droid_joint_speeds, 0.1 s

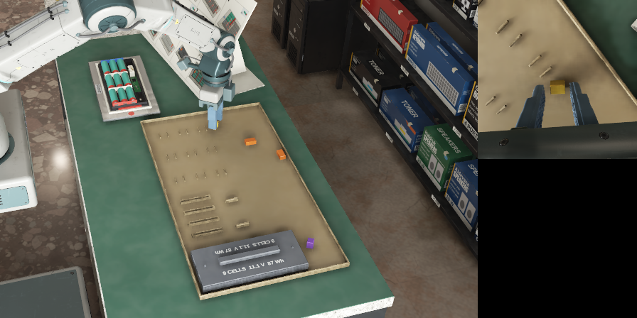R joints 21 52 37 91 -38 49 -113, 625 36 30, 1 0 -100, 59 81 1, 30. Torso joints 549. Base. Camera 218 -1300 1105, 25 71 -65, 95 -30 4

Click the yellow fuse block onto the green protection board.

[0.01, 0.00, -0.01, 0.02, -0.01, -0.02, 0.00, 0.73, 0.000, 0.000, 0.000, 0.00]
